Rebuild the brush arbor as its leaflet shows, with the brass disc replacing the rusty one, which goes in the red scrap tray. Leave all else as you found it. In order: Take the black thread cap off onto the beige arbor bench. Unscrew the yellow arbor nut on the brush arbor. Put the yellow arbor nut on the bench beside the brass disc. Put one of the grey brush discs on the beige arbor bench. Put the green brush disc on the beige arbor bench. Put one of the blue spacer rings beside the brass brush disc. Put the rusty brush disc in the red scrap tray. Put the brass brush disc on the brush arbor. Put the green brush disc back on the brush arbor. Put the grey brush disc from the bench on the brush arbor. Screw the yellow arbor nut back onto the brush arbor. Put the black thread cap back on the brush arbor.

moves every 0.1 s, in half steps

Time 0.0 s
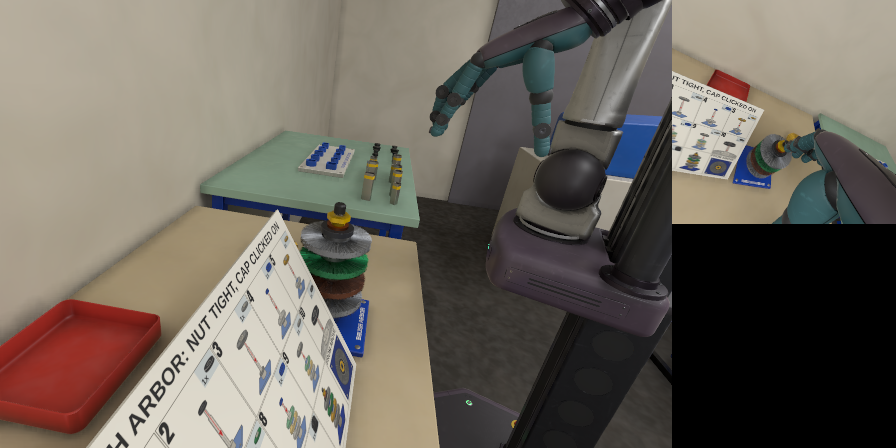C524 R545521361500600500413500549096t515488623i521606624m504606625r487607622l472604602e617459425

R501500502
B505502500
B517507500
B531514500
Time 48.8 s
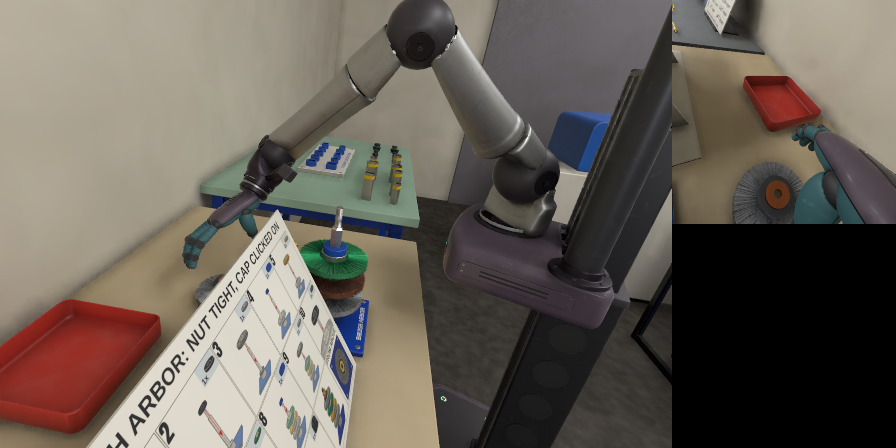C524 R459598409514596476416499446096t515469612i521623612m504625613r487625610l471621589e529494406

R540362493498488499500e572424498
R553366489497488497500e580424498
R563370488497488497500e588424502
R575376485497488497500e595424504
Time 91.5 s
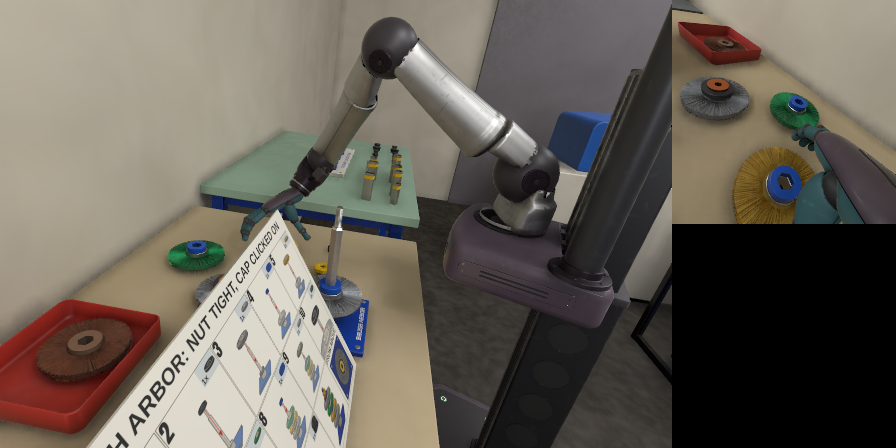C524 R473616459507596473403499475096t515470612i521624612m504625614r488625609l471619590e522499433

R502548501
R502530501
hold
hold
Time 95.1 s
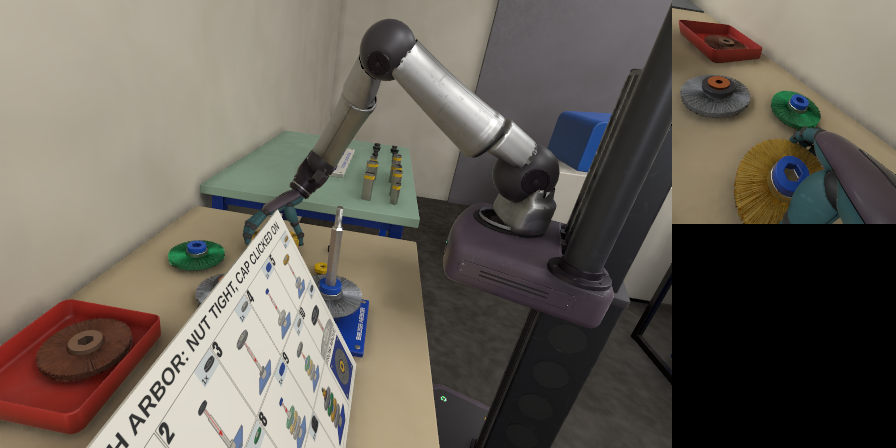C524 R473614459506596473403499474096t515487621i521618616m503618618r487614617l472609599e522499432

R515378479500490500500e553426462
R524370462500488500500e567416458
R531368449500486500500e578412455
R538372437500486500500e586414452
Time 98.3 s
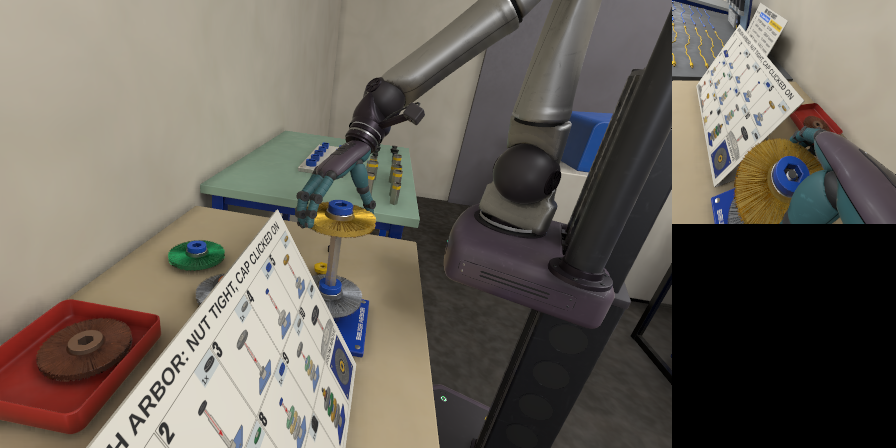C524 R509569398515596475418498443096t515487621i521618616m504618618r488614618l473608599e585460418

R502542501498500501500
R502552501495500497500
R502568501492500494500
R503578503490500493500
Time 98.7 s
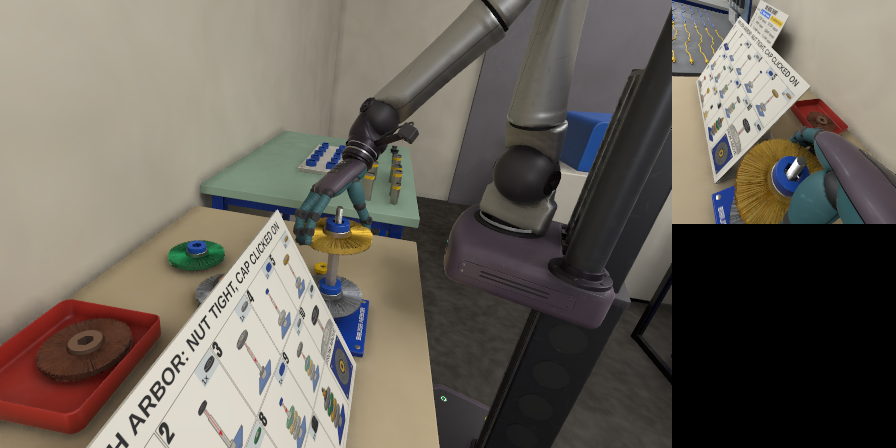C524 R509578398517595473418498443096t514488621i521618616m503618618r487614618l473608600e576462413

R503584503490500493500
R503586503490500493500
R503582503e399554469
R502572501
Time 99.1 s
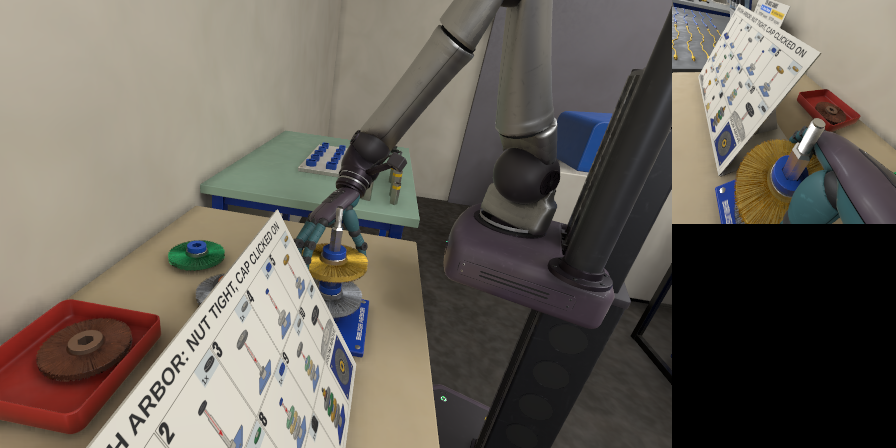C524 R509591398520593468418498443096t514488621i521618616m503618618r487614618l473608600e559469407

R502556501
R504540501t501524504i498491503r502493502
hold
R504510501
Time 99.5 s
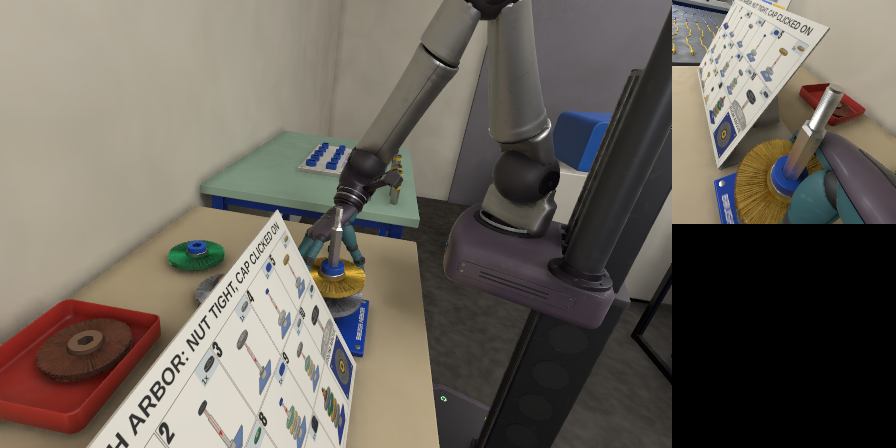C524 R509598398520593468418498443096t514488621i521618616m504618618r488614617l473608599e550475405

hold
hold
R502496501
hold
hold
hold
Rt502525505
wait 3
Rt500523504i498492504
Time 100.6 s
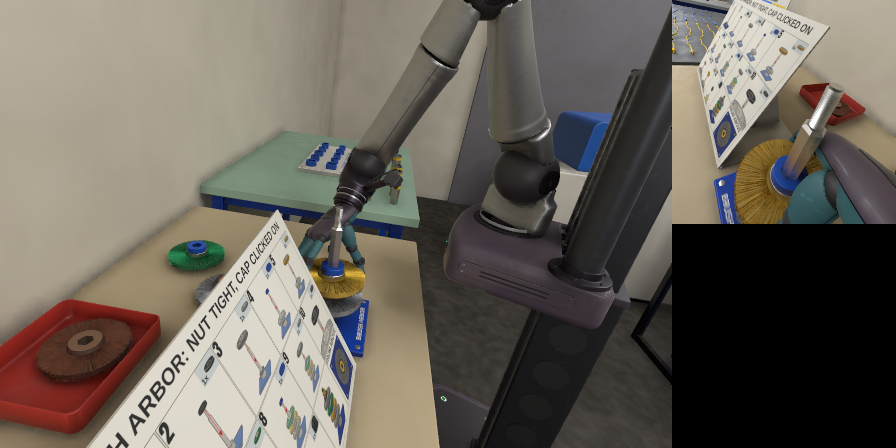C524 R509598398520593468418498443096t516488622i521619616m503619618r488614617l473609599e550475405

R504500499t500511503i499496502m500496501r501497501l500501499
Rt500499500i500500499m500501500r500501500l500501500
Rt500497499i500502498m500502498r500502498l500502498
R504496501t500496497i500504496m500504496r500504497l500504497
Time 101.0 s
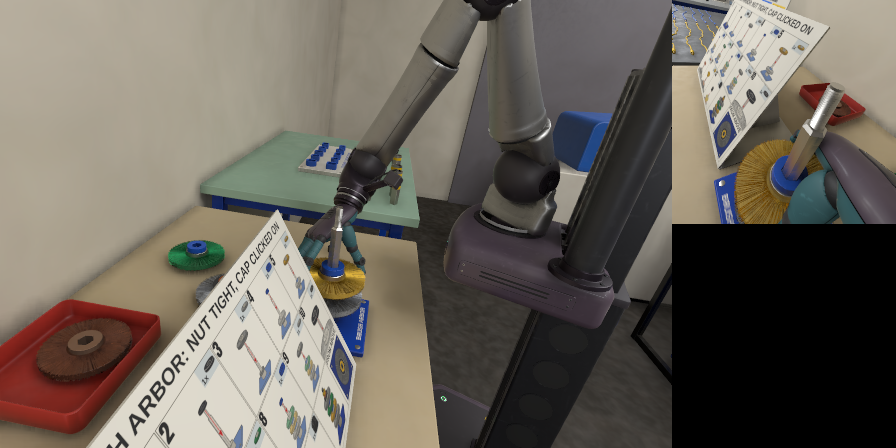C524 R509598398520593468418498443096t515485621i521620614m503620617r487616617l473609599e550475405

R504482501t503489494i500508494m500507494r500507494l500509492
R502462501t500487493i500506496m501505496r500509494l498511490
R502436501t498489495i500500501m501501500
R502416501t498494496r500503498l499504496
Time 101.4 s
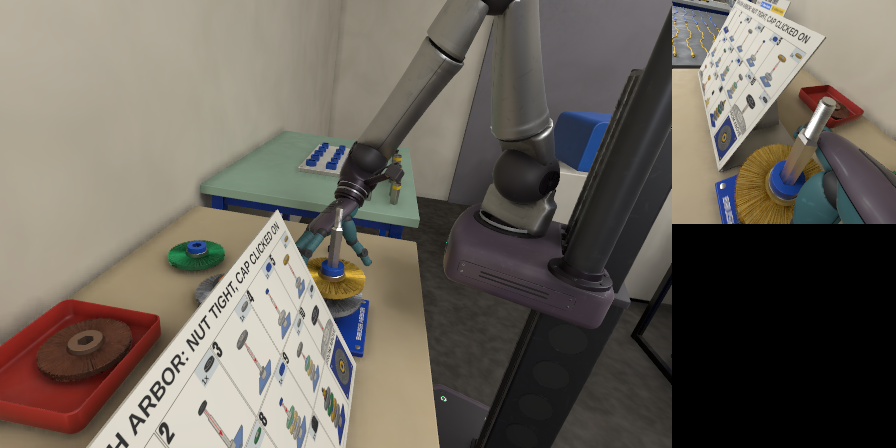C524 R509593398521592468418498443096t516473615i521626610m504626612r487624610l471619590e554472406

R502406499i500497502l500502498
R502402501t500498498l500501499
R502402499
R502400501
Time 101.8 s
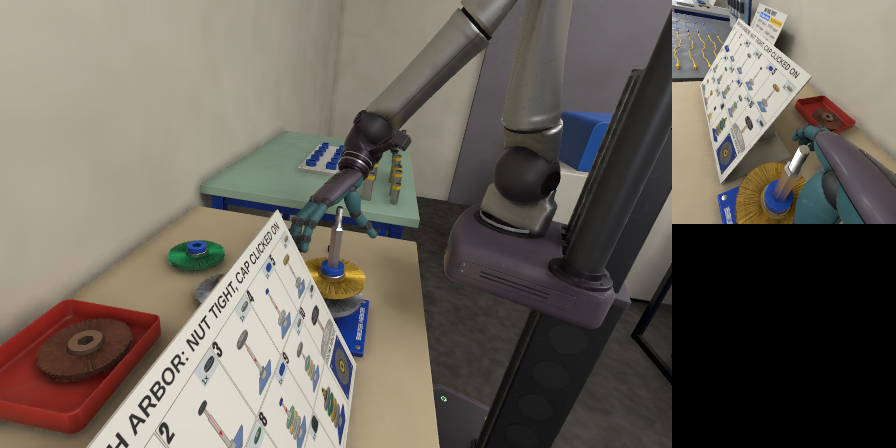C524 R509579398520593468418498443096t515470612i521623612m504624614r487625610l471621589e570464412

R502400501
R501400502
R501402502
R497406503500502500500
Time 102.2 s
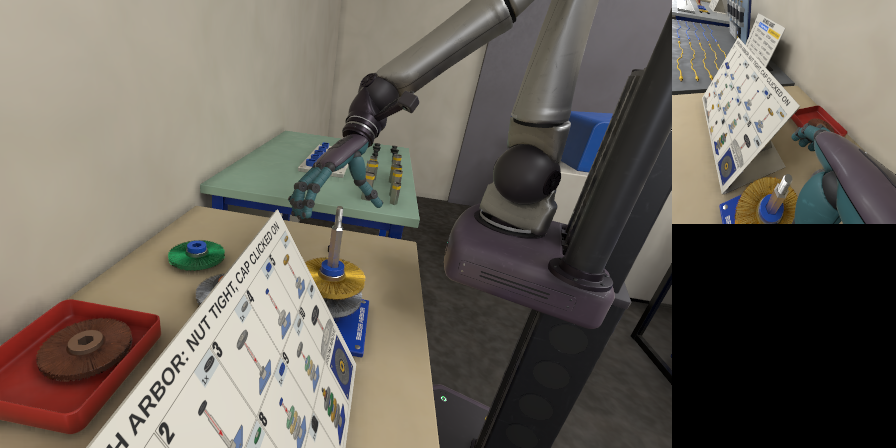C524 R509563398520593468418498443096t515469612i521623612m504624614r487625610l471621589e585460419

R486416510
R467432522501504502500
R438462537502506501500e463506473
R412492550502508501500
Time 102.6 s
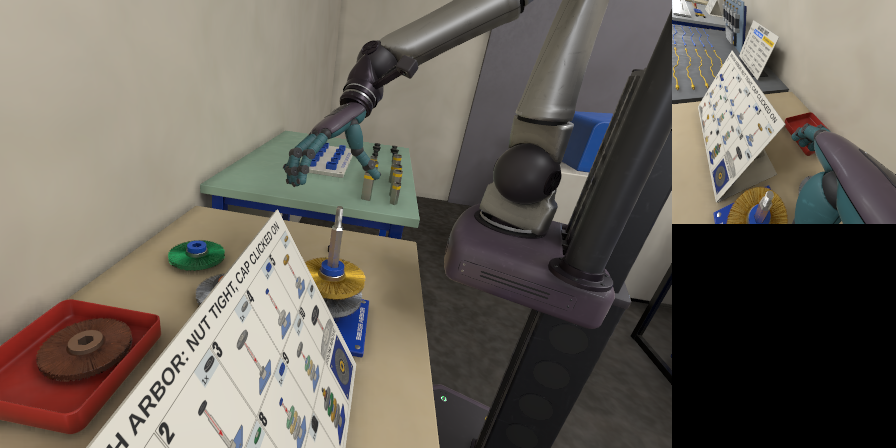C524 R504551401519593468417498445096t515469612i521623612m504624614r487625610l471621589e589459422

R394522560504510501500
R385540564502510501500
R386554568502510501500
R388562568503510503500e356558469
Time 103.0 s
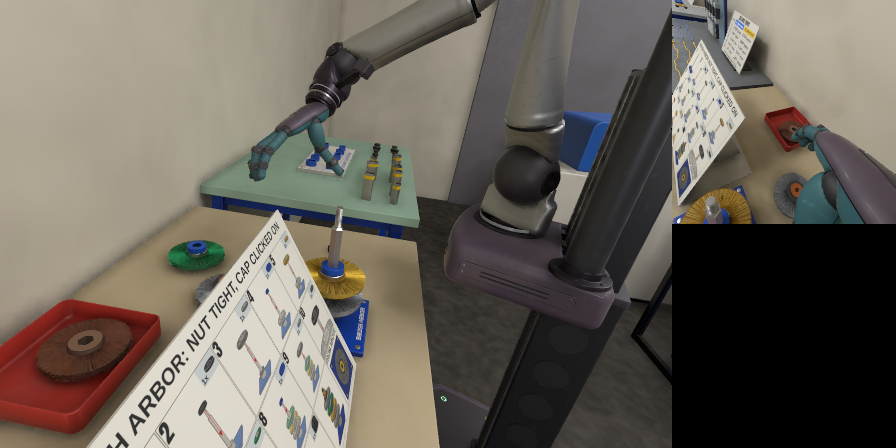C524 R487556410517593469414499449096t515469612i521623612m504624614r487625610l471621589e569464413

R392568565503510503500
R393572562505510503500
R395576561505512503500
R395578561505512503500e387580514
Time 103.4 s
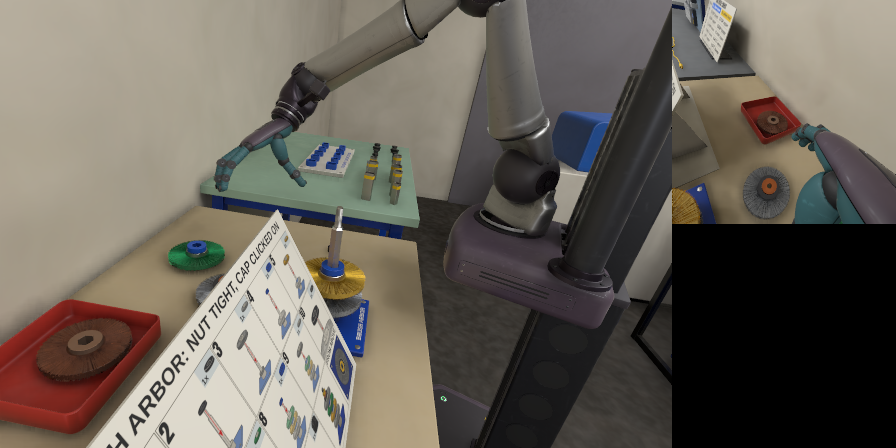C524 R469567420515594470412499453096t515469612i521623612m504624614r487625610l471621589e548475411

R397582561503512503500e393584518
R398584558503510503500e399590525
R402588557503510503500e407592531
R404590557503510503500e414596535
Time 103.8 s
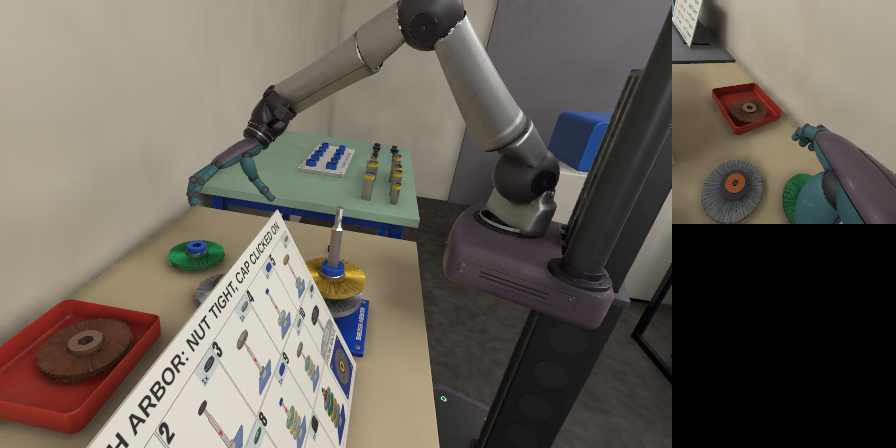C524 R452581430513595471409500458096t515469612i521623612m504624614r487625610l471621589e531489415

R405592554505512503500e419600538
R409596551505512503500e428602539
R420594546505510503500e438600539
R434590538503510503500e450592535
